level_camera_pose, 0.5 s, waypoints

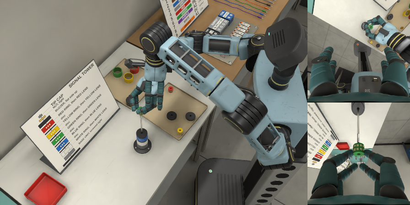R -56 1022 706, -38 76 -52, 81 0 -59, 21, tips 19 -18 131, 19 19 131, -19 9 129, -19 -10 129. L 7 816 642, 0 100 0, 9 0 100, 112, tips 19 66 131, 19 -66 131, -19 -66 131, -19 66 131. Base. Camera 1331, 0 81 59, 100 0 0
R486756427462576448581500441021t500500500i500500500m500500500r500500500 L502704411500600500509500600112t500500500i500500500m500500500r500500500 B500500500

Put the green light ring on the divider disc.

R486782427462576448581500441006t500506498i500491498
